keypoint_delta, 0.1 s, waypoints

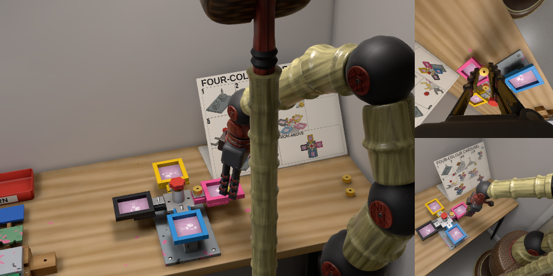R 15 926 1208, -14 96 24, -44 16 -89, 22. Camera 1059, -3 54 84, 100 5 0

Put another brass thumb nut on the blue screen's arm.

R445492510508510462517501479
